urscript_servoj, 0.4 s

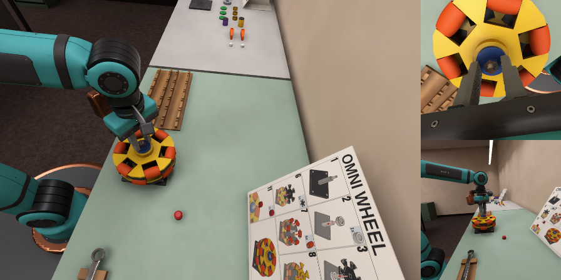R joints -11 -22 123 0 78 -130, 424 73 121, 0 0 -100, -62 -79 0, 27. Camera 590 -260 581, 3 60 -80, 100 2 5
servoj([-0.1982, -0.3777, 2.1476, 0.0017, 1.3683, -2.2777])
rq_move(193)

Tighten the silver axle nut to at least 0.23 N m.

servoj([-0.1964, -0.3768, 2.1471, 0.0018, 1.3693, -2.2801])
rq_move(245)
